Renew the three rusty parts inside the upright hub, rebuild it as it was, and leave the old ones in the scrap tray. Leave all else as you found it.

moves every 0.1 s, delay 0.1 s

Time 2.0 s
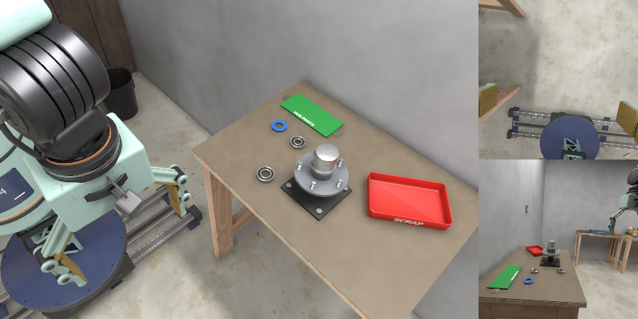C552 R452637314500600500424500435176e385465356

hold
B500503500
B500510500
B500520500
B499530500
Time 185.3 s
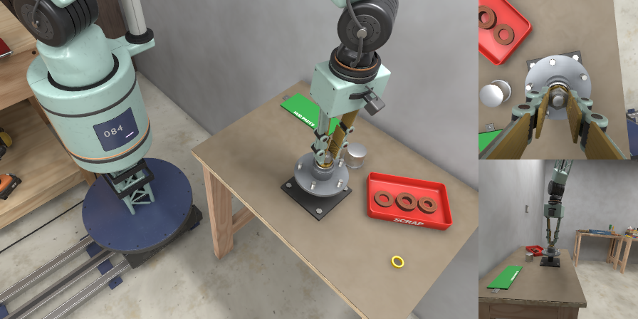C552 R550659383500600500403500476029e481483413

R500502500500541500500
R500502500500541500500
R500502500500541500500
R500502500500540500500
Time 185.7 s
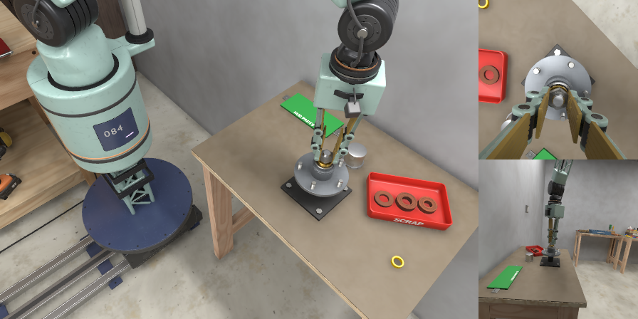C552 R550659383500600500407500537029e481484413

R500502500500541500500
R500502500500541499500
R500502500500541500500
R500502500500541500500
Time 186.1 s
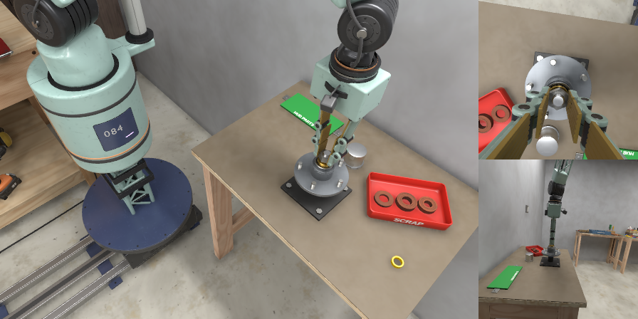C552 R550659383500600500445500584029e481484413

R500502500500541499500
R500502500500541500500
R500502500500540500500
R500502500500531500500
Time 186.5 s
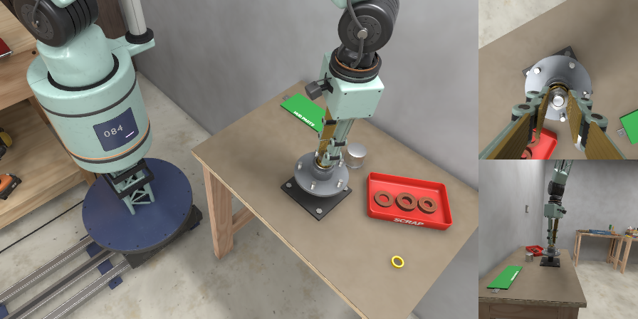C552 R550659383500600500504500600029e481484413

R500502500500515500500
hold
hold
R500502500500500500512
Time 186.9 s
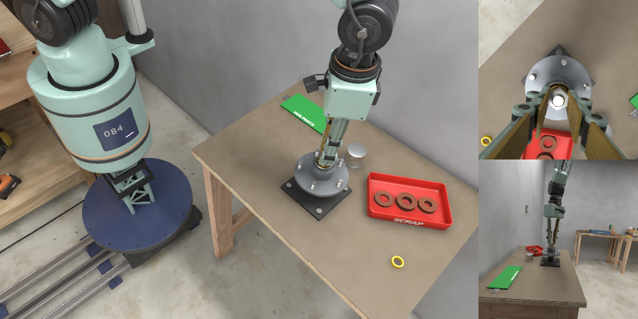C552 R550659383500600500517500599029e481484413

hold
hold
hold
R500500500500498500500
R500500500500483500500
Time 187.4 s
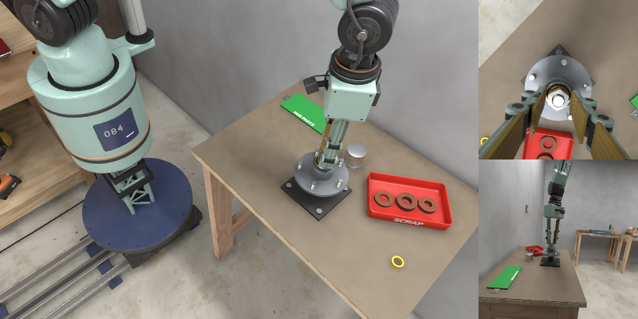C552 R550660383500600500516500599041e482484413

R500500500500467500500
R500500500500461500500
R500499500500460500500
R500500500500460500500
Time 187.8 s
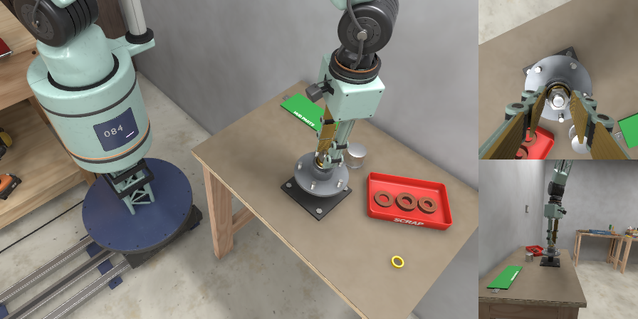C552 R550660383500600500469500595041e482484413

R500500500500460500500
R500500500500459500500
R500500500500459500500
R500499500500460500500
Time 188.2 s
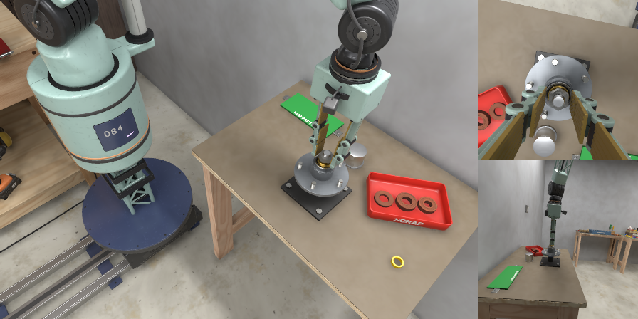C552 R550660383500600500419500559041e482484413

R500500500500460500500
R500500500500460500500
R500500500500460500500
R500500500500460500500
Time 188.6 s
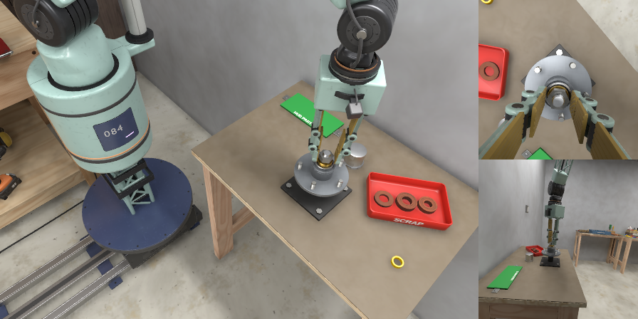C552 R550660383500600500400500501041e481484413

R500499500500460500500
R500500500500460500500
R500500500500460500500
R500500500500460500500
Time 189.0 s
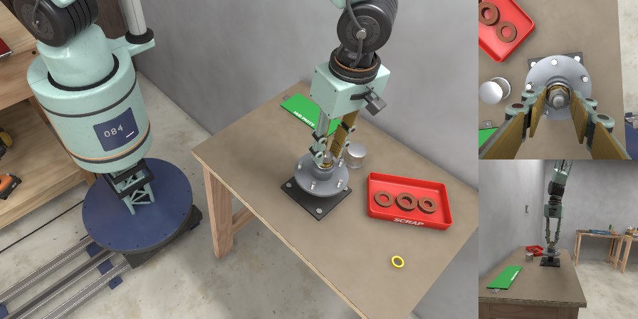C552 R550660383500600500418500443041e481484413

R500500500500460500500
R500500500500460500500
R500500500500460500500
R500499500500460500500
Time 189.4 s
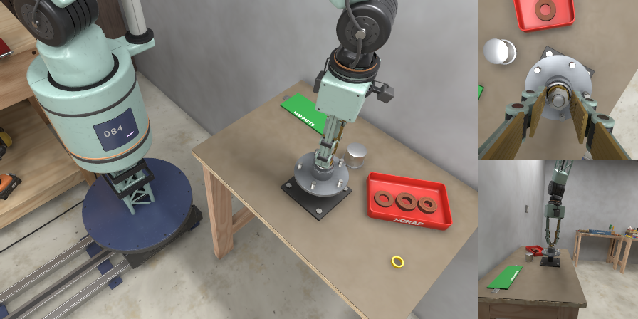C552 R550660383500600500466500406041e481484413

R500499500500460500500
R500500500500459500500
R500500500500459500500
R500500500500460500500
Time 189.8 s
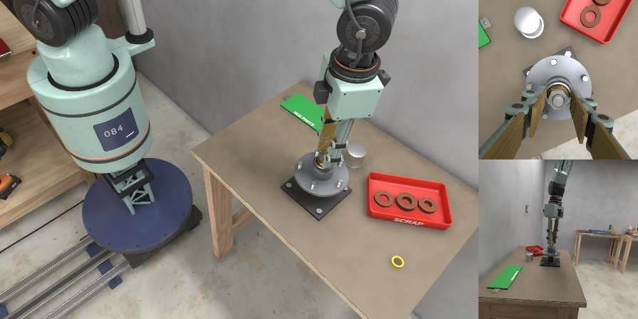C552 R550660383500600500527500404041e481484413

R500500500499460500500
R500500500499460500500
R500500500500460500500
R500500500500460500500
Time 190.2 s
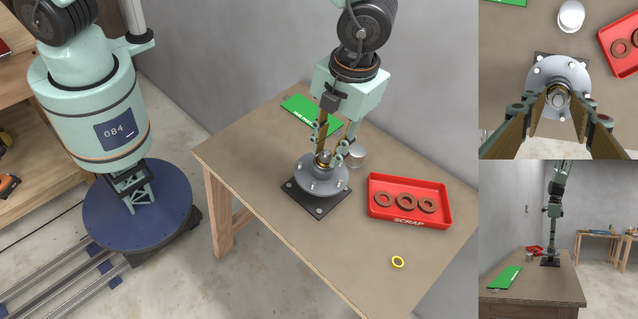C552 R550659383500600500578500437041e481483413

R500500500500460500500
R500499500500460500500
R500500499500460500500
R500500500500460500500
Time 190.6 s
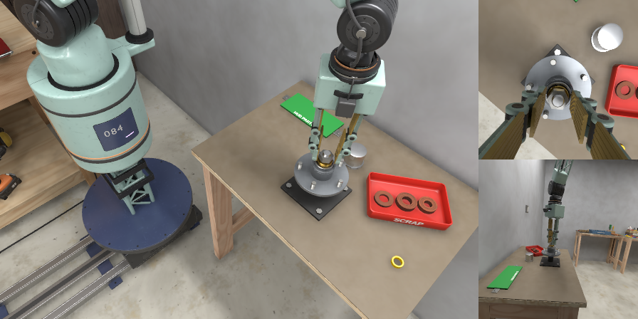C552 R550659383500600500600500494041e481483413

R500500500500465500460
R500500500500480500500
hold
hold
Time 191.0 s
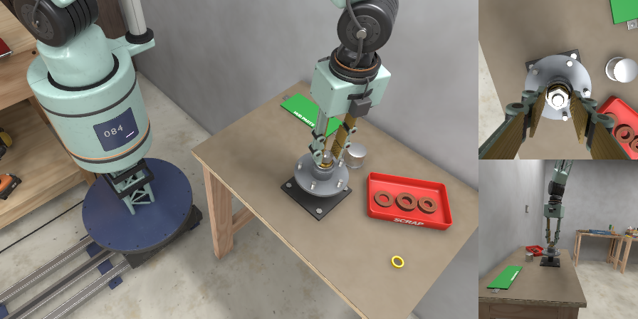C552 R550659383500600500594500535032e481483413

hold
hold
R500500500500505500500
R500500500500521500500
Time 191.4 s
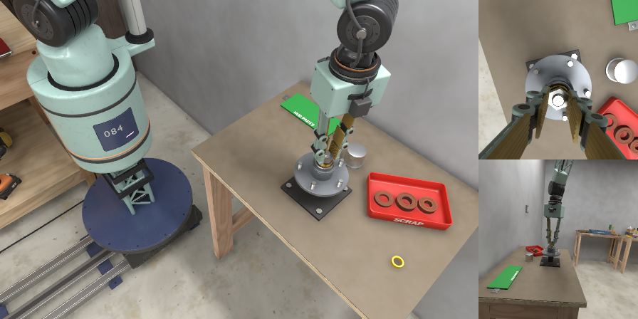C552 R550659383500600500594500534029e481483413

R500500500500535500500
R500500500500540500500
R500500501500540500500
R500500501500540500500
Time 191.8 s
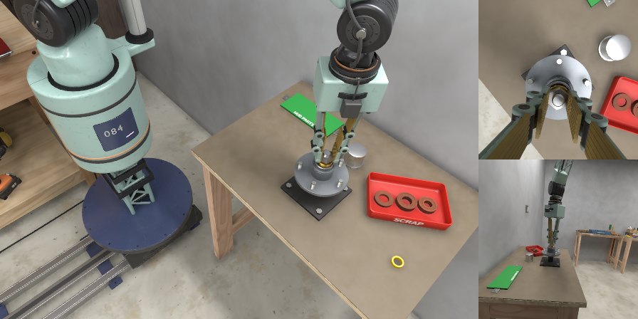C552 R550659383500600500599500483029e481483413

R500500500500540500500
R500500500500540500500
R500500500500540500500
R501500500500540500500
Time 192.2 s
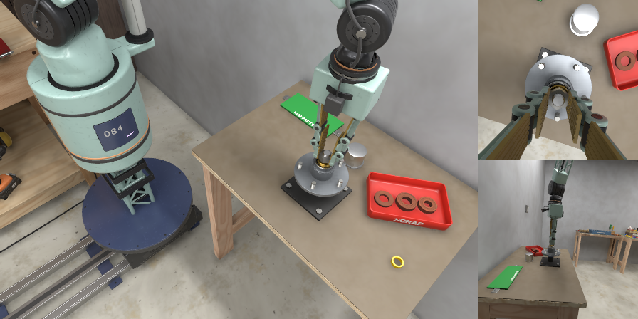C552 R550659383500600500570500429029e481483413

R501500500500540500500
R501500500500540500500
R501500500500541500500
R501500500500541500500
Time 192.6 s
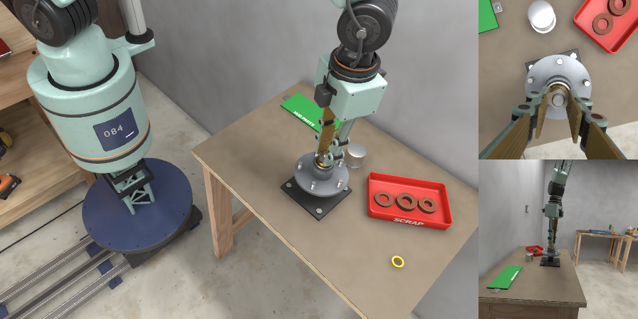C552 R550660383500600500516500401029e481484413

R501500500500540500500
R501500500500540500500
R501500500500540500500
R501500500500540500500
